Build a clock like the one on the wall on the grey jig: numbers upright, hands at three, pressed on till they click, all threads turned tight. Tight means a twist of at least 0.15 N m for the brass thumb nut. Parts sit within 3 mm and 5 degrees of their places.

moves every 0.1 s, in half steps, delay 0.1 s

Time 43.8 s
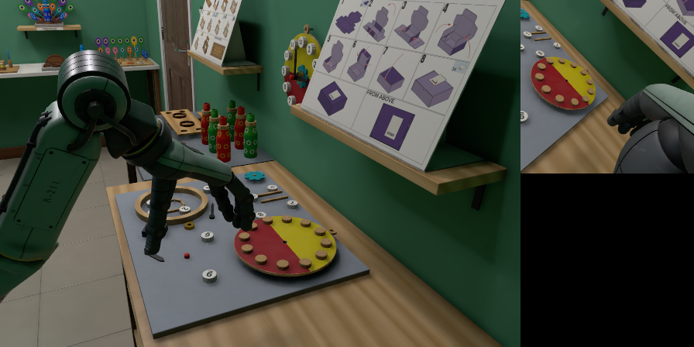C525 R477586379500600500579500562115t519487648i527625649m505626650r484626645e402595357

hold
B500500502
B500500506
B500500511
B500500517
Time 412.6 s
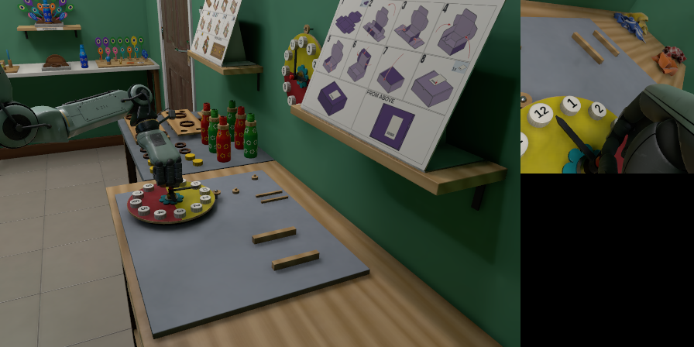C525 R438634510500600500561500421000t522548629i526563631m508552590r486548580e362573464

R498526499t502510494i502489494r500500496
R498532499t504520488i504481488m500500496r500500496
R498534499t505526484i505477484m500500496r500500497
R498536499m500500496r500500497
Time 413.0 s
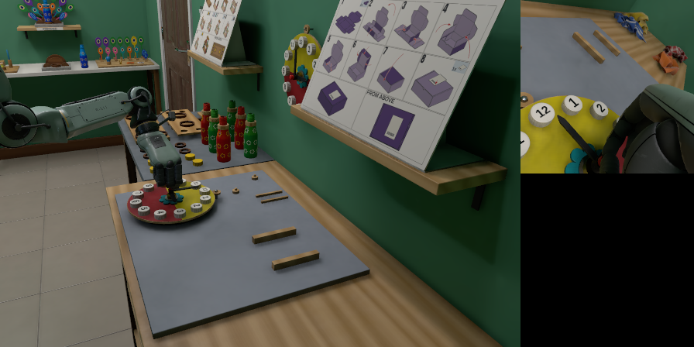C525 R438635510502600501561499421000t521548626i526561628m508553584r486548575e362573465

R498532499m500500496r500501497
R498522499m500500496r500501497
R498508499m500500496r500501497
R498492499m500500496r500501497
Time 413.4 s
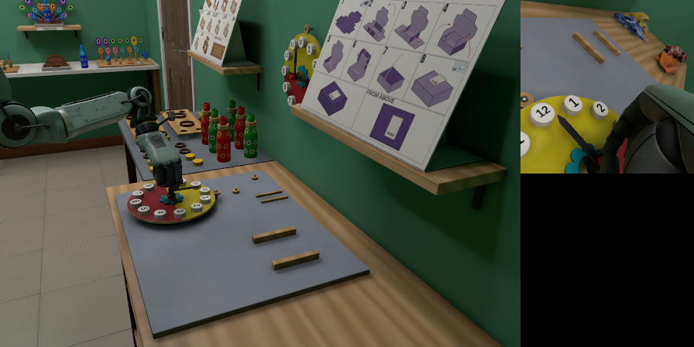C525 R438634510501600500561500421000t521548627i526561629m508553579r486549571e362573464

R498484499m500501497r500501497
Ri505478483r500501498
Rt505522485i504480485r500501499
hold
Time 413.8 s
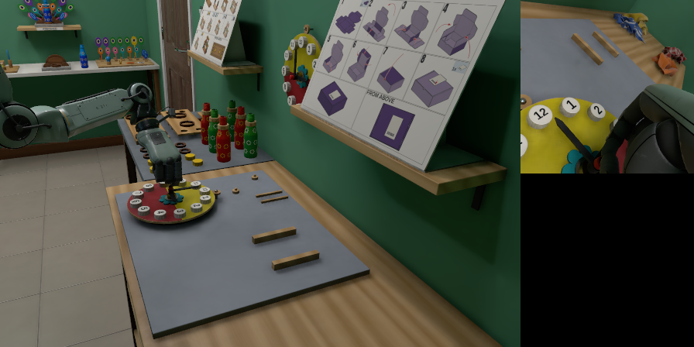C525 R438632509500600500561500421000t521549628i526561629m508554576r486551568e362573464

Rt505523485
hold
hold
Rt504520487i504482487m500501499r500501499
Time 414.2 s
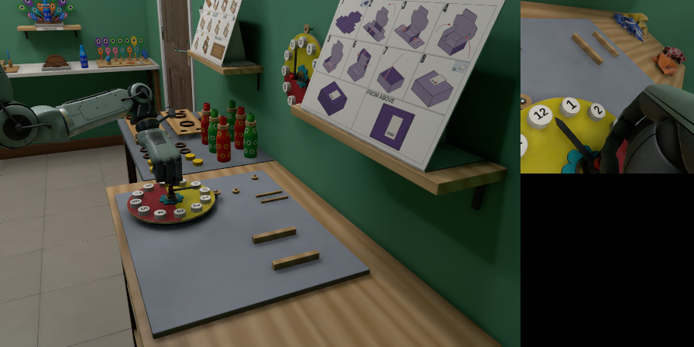C525 R438632510500600500561500421000t521549628i526561630m508554576r486551568e362573464

Rt504516489i504485489m500501497r500501497
Rt503512492i503489492
R500500500t503509493i502492494m500501497r500501497
Rt502505496i502496497m500501497r500501497
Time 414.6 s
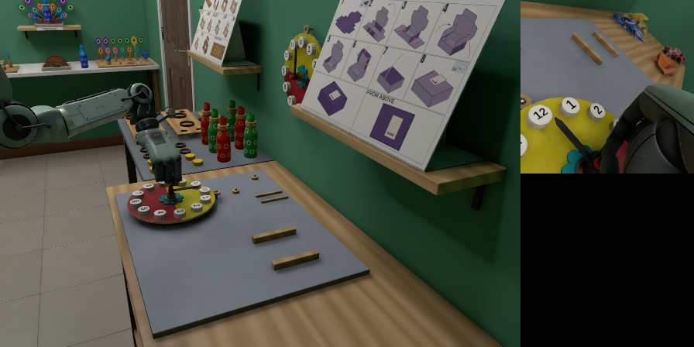C525 R438632509500600500561500421000t521548628i526561629m509555574r486552565e362573464

R500494500t501501498i501500499m500501497
R500486500t500497500i500504501m499500500r500501500
R500474500m500498505r500500504
R500462500i500502501m500499506r500498505
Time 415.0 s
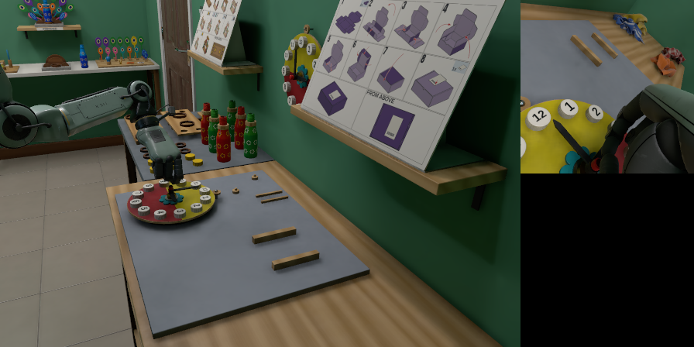C525 R438629509500600500561500421000t521546627i526564629m508555573r486552565e362573464

R497462498500498500500t500497502i499504502m500499506r500498506
R492470494500494500500t499486508i497515508m500499507r500497507
R487476490499490502500t497477510i494528510m500500507r500497508
R486476489499486502500t497475509i495529508m500498509r500498508
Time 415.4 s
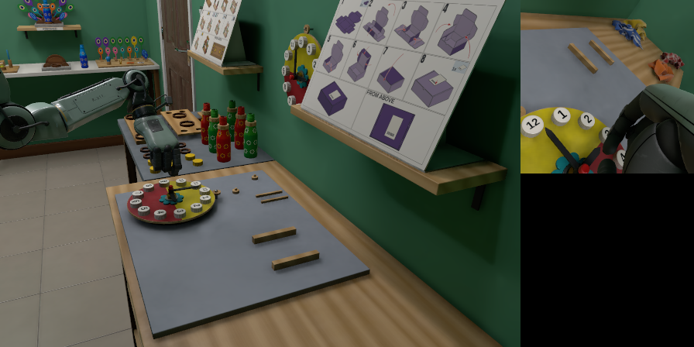C525 R436622508500600500564500423013t520534634i523578637m508553582r487549573e360574462

R483474489500484500500t497482505i497519503m500499508r500500506
R481472488500484500500i499507500
R483470487500484500500
R483470487500484500500r500500501
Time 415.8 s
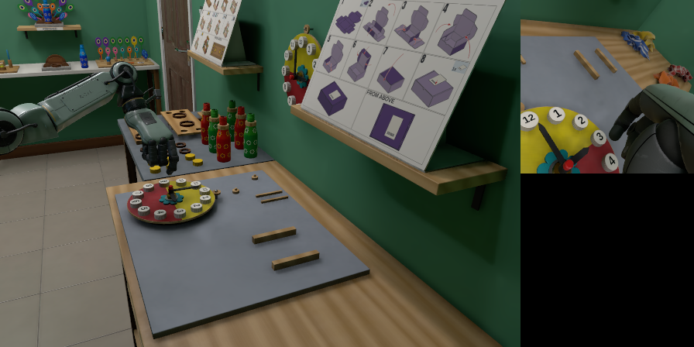C525 R433616506500600500573500432039t517516639i520597640m508552589r487548579e355575457

R483474489500484500500t502500500
R483478489500486500500t502501499i499499500
R486480489500488500500
R487482490499490502500i500499500
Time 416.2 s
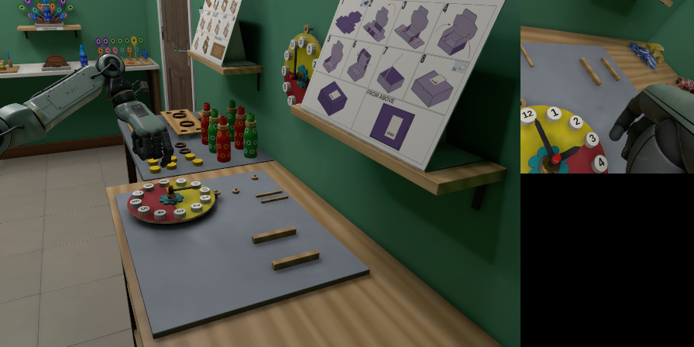C525 R429610503500600500580500440038t519517638i520596640m508552589r487548580e351575452

R491484493499492502500
R492488494500492500500
R494492495500494500500
R495494496500496500500
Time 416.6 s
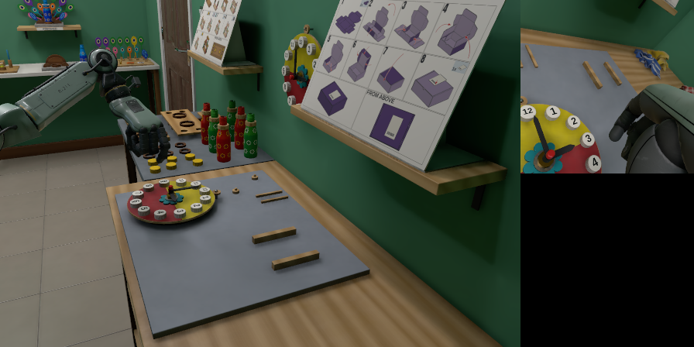C525 R427608502500600500583500445038t519517638i520596640m508552589r487548580e350576450

R497496498
hold
hold
hold
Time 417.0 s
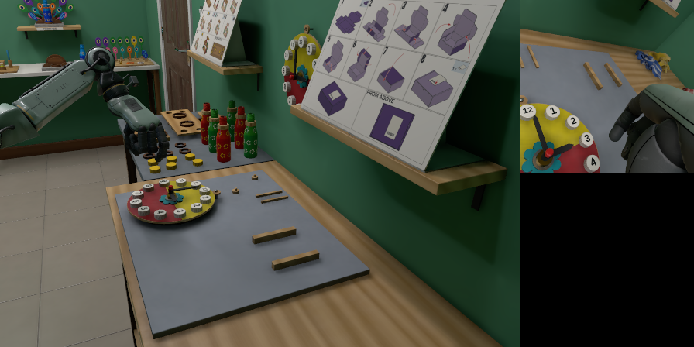C525 R427607501500600500584500446038t519517638i520596640m508552589r487548580e349576449

hold
hold
hold
hold
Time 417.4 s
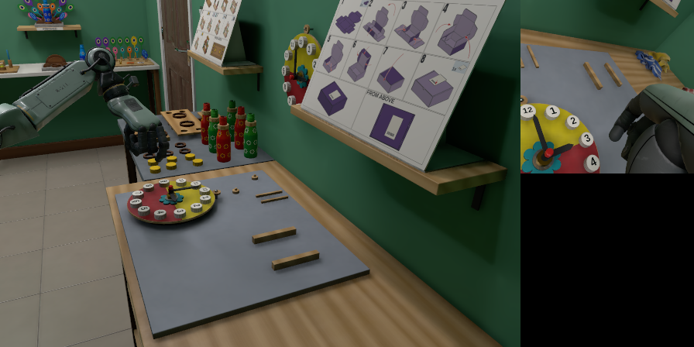C525 R427607501500600500584500446038t519517638i520596640m508552589r487548580e349576449

hold
hold
hold
hold
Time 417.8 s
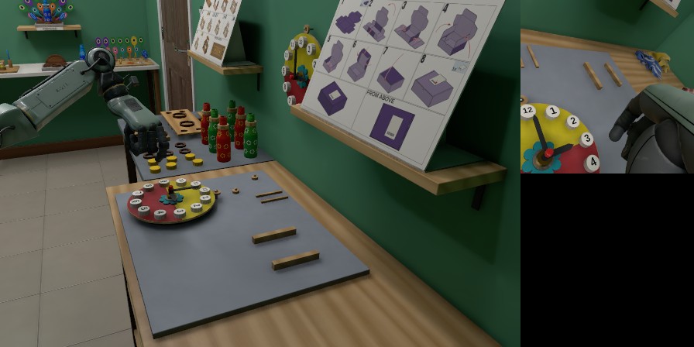C525 R427607501500600500584500446038t519517638i520596640m508552589r487548580e349576449

done
